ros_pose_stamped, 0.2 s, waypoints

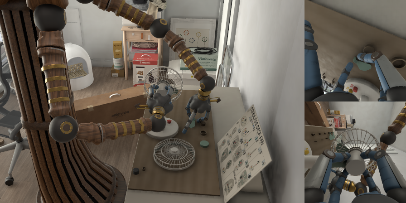R 524 -9 1057, 0 100 0, 71 0 71, 50, tips 0 -33 178, 35 0 178, 1 36 177, -34 1 177. L 715 123 819, -17 24 -96, 88 -39 -26, 27, tips 0 23 179, 146 0 158, 0 -23 179, -146 0 157. Base. Camera 623 -1470 1886, -9 85 -52, 99 10 0
right_pose: {position: {x: 0.5238, y: -0.0086, z: 1.0568}, orientation: {x: -0.271, y: -0.654, z: -0.653, w: 0.271}}
right_gripper: {position: 0.0499}
right_thumb: {thumb_x: 0.0000, thumb_y: -0.0334, thumb_z: 0.1780}
right_index: {index_x: 0.0352, index_y: 0.0002, index_z: 0.1784}
right_middle: {middle_x: 0.0005, middle_y: 0.0361, middle_z: 0.1772}
right_ring: {ring_x: -0.0342, ring_y: 0.0006, ring_z: 0.1772}
left_pose: {position: {x: 0.7152, y: 0.1226, z: 0.8192}, orientation: {x: -0.834, y: -0.532, z: 0.006, w: 0.150}}
left_gripper: {position: 0.0266}
left_thumb: {thumb_x: 0.0000, thumb_y: 0.0231, thumb_z: 0.1788}
left_index: {index_x: 0.1460, index_y: 0.0001, index_z: 0.1576}
left_middle: {middle_x: -0.0004, middle_y: -0.0231, middle_z: 0.1791}
left_ring: {ring_x: -0.1459, ring_y: 0.0000, ring_z: 0.1574}
base: {forward: 0.0000, left: 0.0000, turn_left: 0.000}

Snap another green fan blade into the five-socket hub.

right_pose: {position: {x: 0.5241, y: -0.0101, z: 1.0570}, orientation: {x: -0.270, y: -0.651, z: -0.656, w: 0.270}}
right_gripper: {position: 0.0356}
right_thumb: {thumb_x: 0.0000, thumb_y: -0.0003, thumb_z: 0.1580}
right_index: {index_x: -0.0119, index_y: -0.0005, index_z: 0.1483}
right_middle: {middle_x: 0.0004, middle_y: -0.0076, middle_z: 0.1498}
right_ring: {ring_x: 0.0112, ring_y: 0.0005, ring_z: 0.1477}
left_pose: {position: {x: 0.7152, y: 0.1223, z: 0.8175}, orientation: {x: -0.830, y: -0.537, z: 0.002, w: 0.151}}
left_gripper: {position: 0.0129}
left_thumb: {thumb_x: 0.0000, thumb_y: 0.0157, thumb_z: 0.1789}
left_index: {index_x: 0.1460, index_y: 0.0001, index_z: 0.1574}
left_middle: {middle_x: -0.0004, middle_y: -0.0151, middle_z: 0.1794}
left_ring: {ring_x: -0.1457, ring_y: 0.0000, ring_z: 0.1576}
base: {forward: 0.0002, left: 0.0000, turn_left: 0.001}
